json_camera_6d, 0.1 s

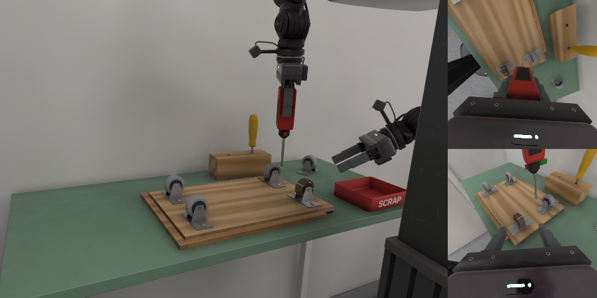R 294 35 902, -86 46 22, 13 -22 97, 70. L 159 -102 920, -2 94 35, 3 -35 94, 42. Base. Camera 371, 4 -97 -25
{"right": {"position": [0.294, 0.035, 0.902], "rotation": [-0.491, -0.861, -0.133, 0.129, -0.223, 0.966], "gripper": 0.070}, "left": {"position": [0.159, -0.102, 0.920], "rotation": [-0.999, -0.025, 0.022, 0.029, -0.350, 0.936], "gripper": 0.042}, "base": [0.000, 0.000, 0.000]}

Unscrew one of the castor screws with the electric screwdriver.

{"right": {"position": [0.302, 0.032, 0.889], "rotation": [-0.545, -0.832, -0.099, 0.173, -0.227, 0.958], "gripper": 0.070}, "left": {"position": [0.186, -0.079, 0.906], "rotation": [-0.993, -0.060, 0.102, 0.115, -0.287, 0.951], "gripper": 0.032}, "base": [0.000, 0.000, 0.000]}
